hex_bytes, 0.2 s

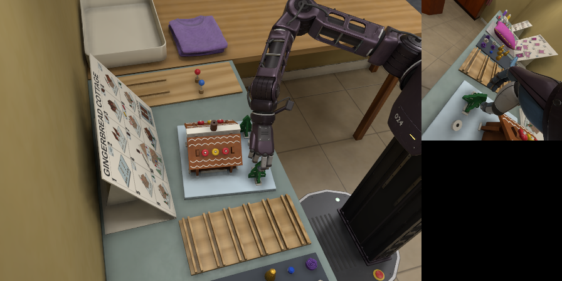R 182 799 563, -5 100 -1, 6 -1 -100, 32, tips 13 17 104, 20 62 105, 6 62 105, -8 34 55, -17 32 49. Base. Camera 1750, 4 79 62, 100 -5 0

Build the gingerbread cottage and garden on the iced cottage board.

7B17036C88068018889B88008008008008008008008008008008008007FD80080F800800800
